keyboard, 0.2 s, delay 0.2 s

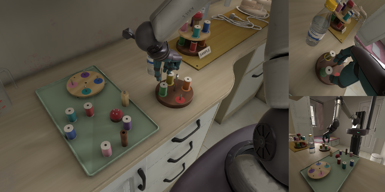R 75 486 580, 0 100 0, 60 0 80, 37, tips 15 21 124, 23 73 126, 7 73 126, -10 41 60, -22 40 54. Base. Camera 613, 1 72 69, 100 -2 0

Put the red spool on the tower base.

> a41 f10 s13 z6 ring 0 0 1 little 0 0 1
